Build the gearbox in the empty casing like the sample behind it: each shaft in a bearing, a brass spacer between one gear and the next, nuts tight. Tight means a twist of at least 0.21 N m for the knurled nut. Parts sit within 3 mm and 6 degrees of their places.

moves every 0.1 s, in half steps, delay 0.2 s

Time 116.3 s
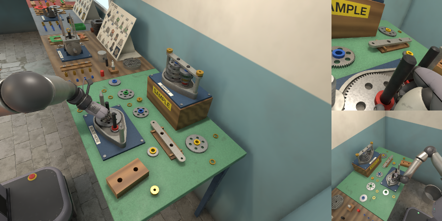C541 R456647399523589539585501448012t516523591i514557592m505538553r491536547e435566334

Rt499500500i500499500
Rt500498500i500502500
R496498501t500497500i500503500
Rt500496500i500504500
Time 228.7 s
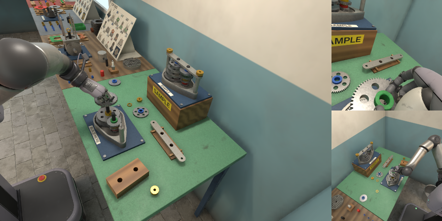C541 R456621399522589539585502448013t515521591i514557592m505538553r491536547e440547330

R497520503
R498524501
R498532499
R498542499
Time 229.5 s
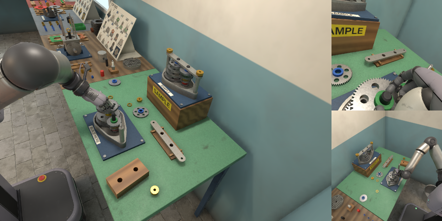C541 R456633399522589540585502448013t515521591i514557592m505538553r491536547e443552336

R498514499t500514493
hold
hold
hold
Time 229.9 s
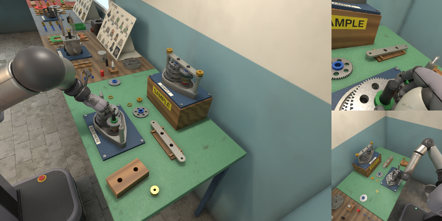C541 R456637399523589540585502448013t515521591i514557592m505538553r491536547e444553337

hold
hold
R498500501t500508497i502492497
Rt501500500i500499500
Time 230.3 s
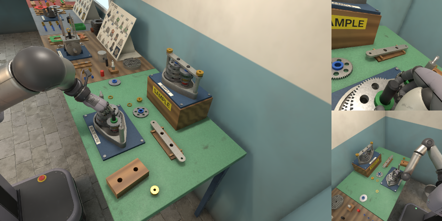C541 R456637399523589540585502448013t515521591i514557592m505538553r491536547e444553337

Rt500498500i500501500
Rt500497501i499503500
Rt499495501i499504500
Rt499494501i499507500m500499502r500499502
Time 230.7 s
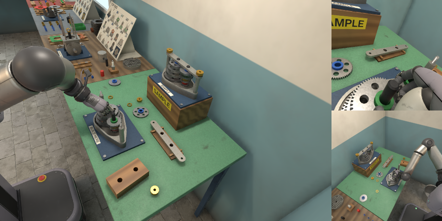C541 R456637399523589540585502448016t515520591i514558592m505538553r491536547e444553337

Rt498494500i499507500m500500505r500499504
Rt498495499i499506500m500500506r500500505
Rt498496499i499504500m500500505r500499505
Rm500500505r500499504
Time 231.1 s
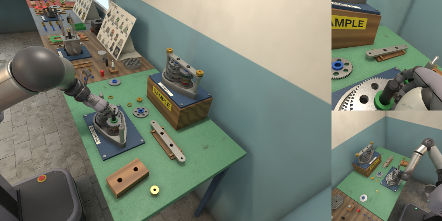C541 R456636399523589540585502448024t514514591i513564591m505537557r491535550e444553337

Rt500500499i500501500r500499504
Rt500503500i500497500m500500502r500500502
Rt500509499i501491498m500500498r500500499
Rt501513498i502487497
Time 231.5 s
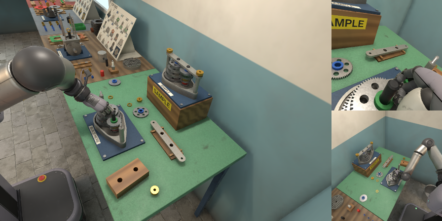C541 R456637399523589540585502448026t513513590i513566591m505537562r491534555e444553337

Rt501512498i502489497m500500497r500500498
Rt500495501i499506502m500500503r500500502
Rt501492501i499509502
Rt500491501i498510502
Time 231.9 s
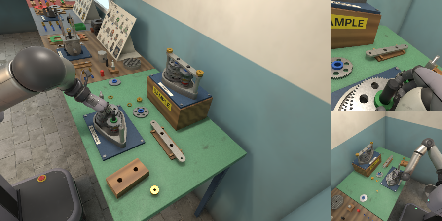C541 R456637399522589540585502448014t513521590i515558590m505537559r491534553e444554337

Rt500493501i499505501m500500501
Rt499499500i499503501
R500488500t500501500
R500468500t500503500
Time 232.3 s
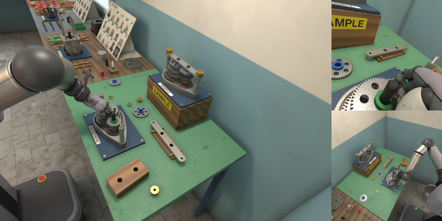C541 R456636399523589540585501448026t514512591i513565591m505537563r491534555e444553337

R499438502t500502500i500500501
R498410501i500498500e479466456
R497390509e473460458
R494382521e470460469
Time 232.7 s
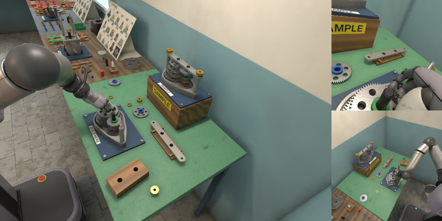C541 R456628399522589540585502448024t513514591i513566592m505537563r491534556e442550333

R487400548499498498500
R478434580499496498500
R471474605
R467506619500496500500
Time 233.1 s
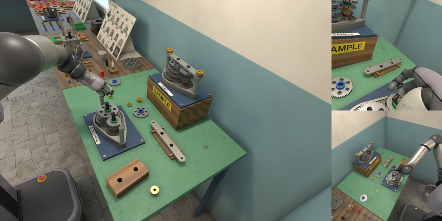C541 R455611405523589540586501449024t513515591i513565592m505537563r491534556e437543333

R467528620500494500500
R468544616
R470558609502494499500
R473574598502494499500
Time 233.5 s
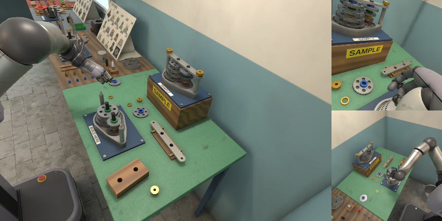C541 R450614425522589540587501451024t513515591i513565592m505537563r491534556e435545353

R477590582
R482604564500494500500
R487612546
R492614528502496499500
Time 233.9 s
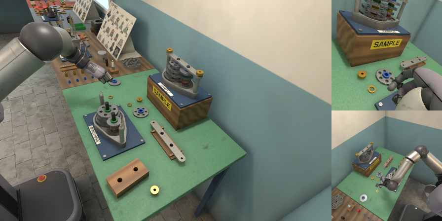C541 R446629440520589540588501453024t513515591i513565592m505537563r491534556e432555369

R494600514
R497578505502498499500
R498552501500498500500
hold
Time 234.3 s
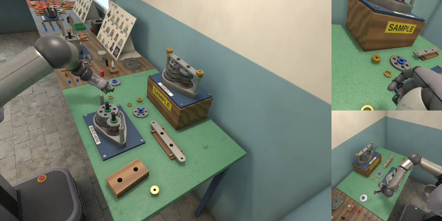C541 R444646444520589541589501455024t513515591i513565592m505537563r491534556e431565377

hold
hold
hold
R504512507
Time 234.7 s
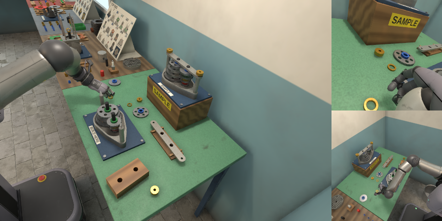C541 R445650444520589541589501455024t513515591i513565592m505537563r491534556e431567378

R509526516
R510538520
R509540516
R505534509501498502500
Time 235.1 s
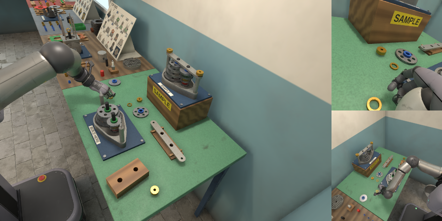C541 R446653446519589541589501455024t513515591i513565592m505537563r491534556e431571380

R501526504
R500516500
hold
hold
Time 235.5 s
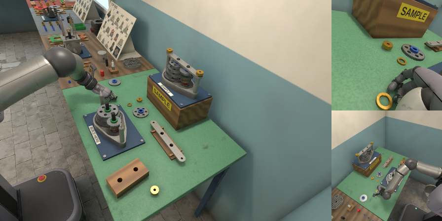C541 R447658447519589541590502456023t513515591i513564591m505537563r491534556e431574381

hold
Rt500503500i500495501
hold
hold
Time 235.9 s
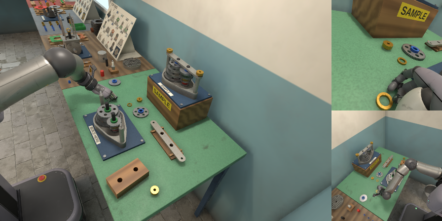C541 R447658447519589541590502456023t513515591i513564591m505537563r491534556e431574381

Rt501503500i501495500
Ri501495500
Rt501503500
Rt500503500i500496501
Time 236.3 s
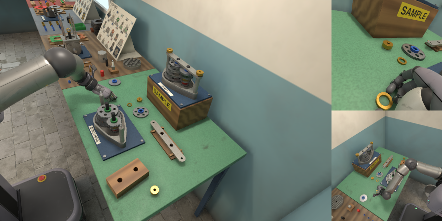C541 R447658447519589541590502456016t514518590i515557591m505537563r491534556e431574381

Rt500503500i500496501
Rt500504500i500496501
Rt499501499i500499499
Rt500503498i501497498m500500497r500500498
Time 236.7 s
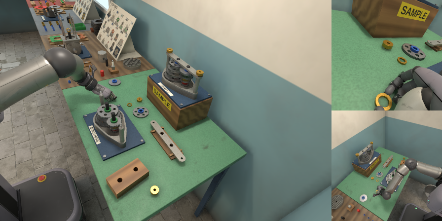C541 R447658447519589542590502456012t515521591i515554592m505537562r491534556e431574381

hold
R498498501t500504499i500495499r500500497
R498492501i500495499m500500497
R498482501r500500498
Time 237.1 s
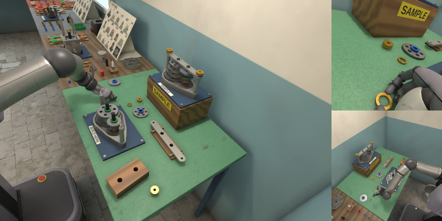C541 R446658447518589541590502456011t515522590i515555591m505537560r491534554e431575381

R498472501t500502499i501496498m500500497r500500498
R499456498t500501499i501497499m500500497r500500498
R500436494m500500499r500501498
R501426483
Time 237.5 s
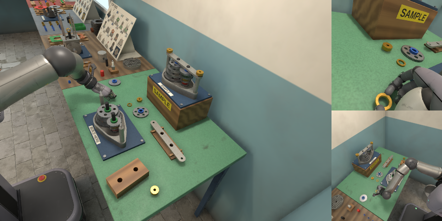C541 R446653447518589542590502456011t515522591i515554592m505537556r491534551e431572380

R505422467m500500501
R506434457
R508450456
R505470467
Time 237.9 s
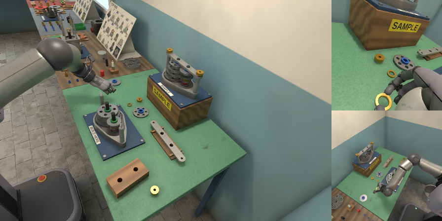C541 R447642443518589542590502456011t515522591i515554592m505537557r491535550e433563374

R503486482
R500494494
hold
hold
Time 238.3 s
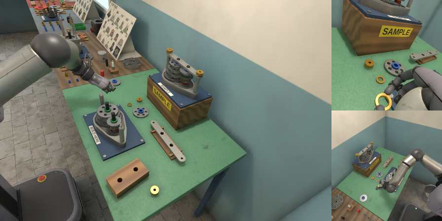C541 R448639438518589542590502456011t515522591i515554592m505537557r491535550e434559370

R498474501500502500500
R498448499
R500412494500504500500
R501390483500504500500
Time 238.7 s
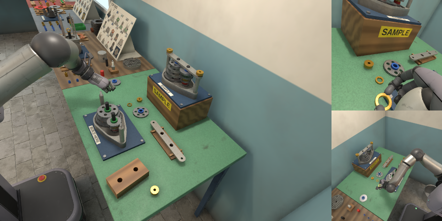C541 R448635438518589541590502455011t515522591i515554592m505537557r491535550e434557369

R502386460500506500500
R505398432501506502500
R507434400499506502500
R510468380499506502500e521472389
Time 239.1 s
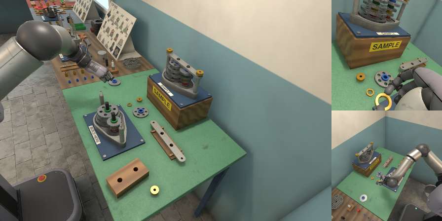C541 R449618433519589541588503453011t515522591i515554592m505537557r491535550e433548359

R511502369498506501500i500496498r500500501e525488388
R511522369500506500500t500502499
R508532381500506500500i500495498m500500499r501500500
R506536396t500503499i501495498r500500499
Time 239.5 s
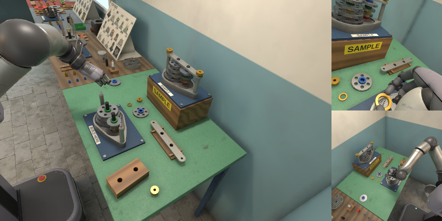C541 R451615412520589540587503450011t515522591i515554592m505537557r491535550e437544340

R505536425499504502500m500500498r500500498
R502534451
R499524477
Rt500502499i501496499
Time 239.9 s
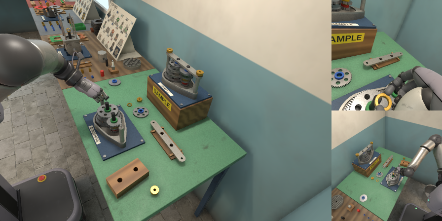C541 R452621397520589540586504448011t515522591i515554592m505537555r491535549e439546329

Ri500497499m500500501r500500501
Rt500501499
Rm500500502
Rr500500501
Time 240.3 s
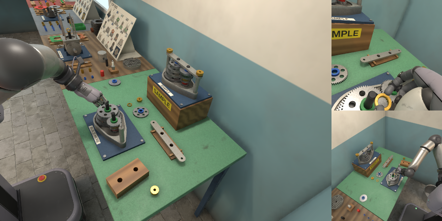C541 R452623396520590540585504448011t515522591i515554592m505537555r491535549e440546328

hold
hold
R499500502
hold
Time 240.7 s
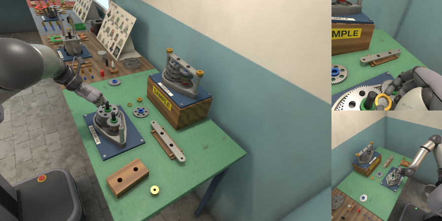C541 R452623396520590540585504448011t515522591i515554592m505537557r491535550e440546328

hold
R511500509
R521502515501500502500
R526508517
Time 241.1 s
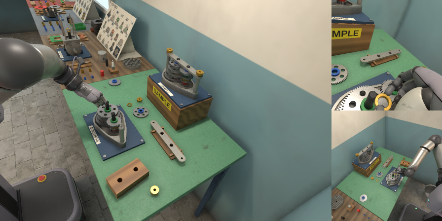C541 R452623396520590540585504448011t515522591i515554592m505537557r491535550e440547329

R523514514
R514518511
R506522507
R501532502
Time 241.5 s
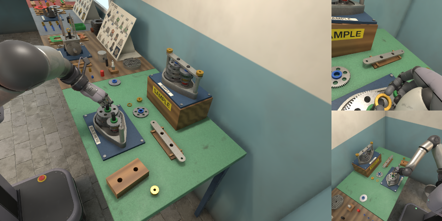C541 R457625399519590540585505448011t515522591i515554592m505537557r491535550e441548330

R498540501
R498544501
R498540501
R498526501
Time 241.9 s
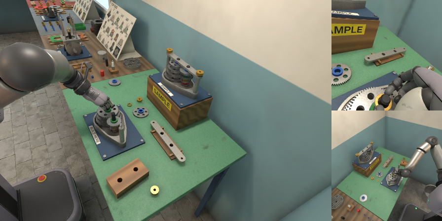C541 R457631399519590540585505448011t515522591i515554592m505537557r491535550e443551333

hold
hold
hold
hold
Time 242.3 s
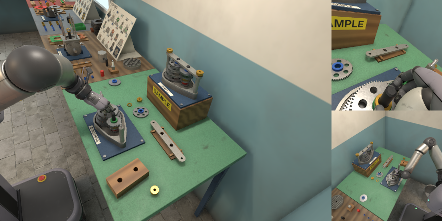C541 R457634399519590540585505448011t515522591i515554592m505537557r491535550e443552335

Ri500498499
Rt499500500i500499500
Rt500498500i500502500
Rt500497500i500503500
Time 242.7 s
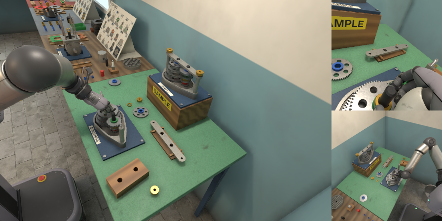C541 R457634399519590540585505448011t515522591i515554592m505537557r491535550e443552335

Rt499495500i499505500
Rt499492501i499509500m500500501r500500501
Rt499495500m500500503r500499503
Rt499498500m500500504r500499504
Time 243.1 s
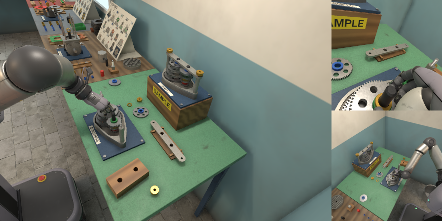C541 R457635399519590540585505448019t515517591i514559592m505537557r491535550e444552335

Rt499500499m500500504r500499504
hold
Rm500500502
hold
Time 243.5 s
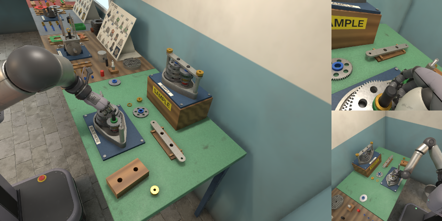C541 R457635399519590540585505448024t514514591i514564592m505537561r491534555e444552335

hold
hold
R498476501
R499450502
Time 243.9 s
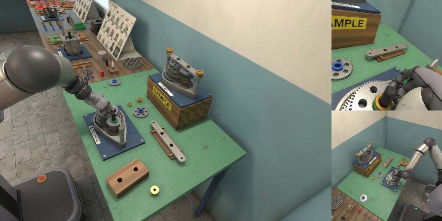C541 R457635399519590540585505448024t514514590i514564592m505537562r491534555e443552335

R499414504500502500500
R502394512500504500500
R514404540500508500500
R528432573499510498500
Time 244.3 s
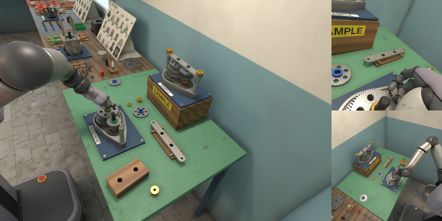C541 R457623399520590540585505447024t514514590i514564592m505537562r491534555e440547331

R540474605498514499500
R544508618499516496500
R543540616499518496500
R539566607501518496500
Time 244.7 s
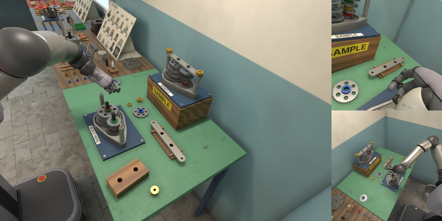C541 R463616414523590537581504441024t514514590i514564592m505537562r491534555e438546343

R532592586501518496500
R523612564501516496500
R514622540501516496500
R507620523501514496500
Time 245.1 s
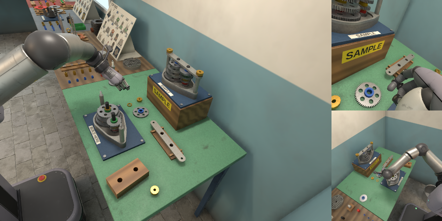C541 R469629429528590534574502433024t514514590i514564592m505537562r491534555e438557363

R501600510501510498500
R499574504501506498500
R498542501
hold
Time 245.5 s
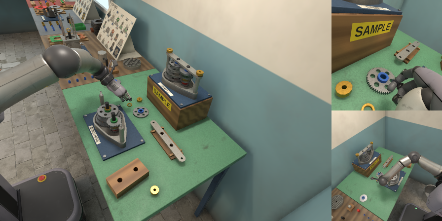C541 R470647432532589532569501428024t514514590i514564592m505537562r491534555e437569372

hold
hold
hold
hold
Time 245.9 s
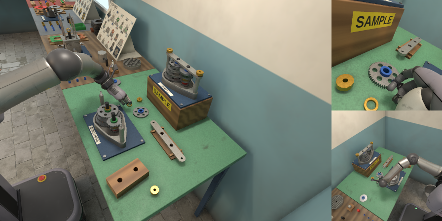C541 R470650432533589532569501427024t514514590i514564592m505537562r491534555e437571373

hold
R499498498
hold
hold
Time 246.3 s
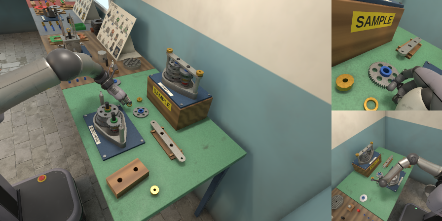C541 R470650432533589532569501428024t514514590i514564592m505537562r491534555e437571373

R498498499
hold
hold
R506510507
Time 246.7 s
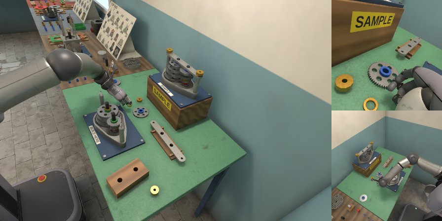C541 R470650432533589532569501428024t514514590i514564592m505537562r491534555e438571372

R512524513
R515536516
R512540513501500502500
R507536508
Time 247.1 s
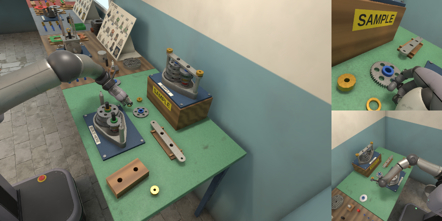C541 R472653434533589532569501427024t514514590i514564592m505537562r491534555e437574374

R503528503
hold
R498506501
hold
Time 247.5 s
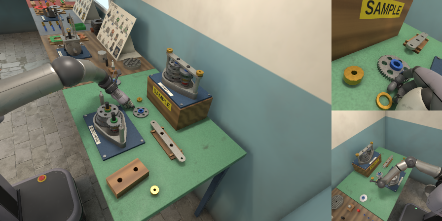C541 R473658435532589532569502427024t514514590i514564591m505537562r491534555e437578376

hold
Rt500505500i500495500
hold
R498502501
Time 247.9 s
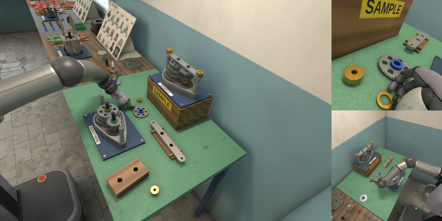C541 R473658435532589532569502427023t514515590i514564591m505537562r491534555e437578376

Ri500496501
Ri500496501
Rt500502500i500496501
Rt501503500i501495500
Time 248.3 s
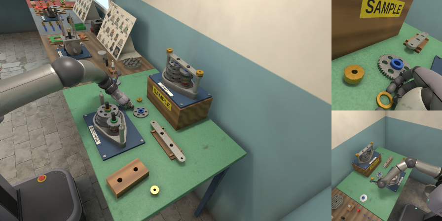C541 R473658435532589532569502427016t514519590i514558591m505537562r491534555e437578376

Rt501504500i501495500
Ri500499500
Rt500501499i500499499
Rt499503498i500497498m500500497r500500498
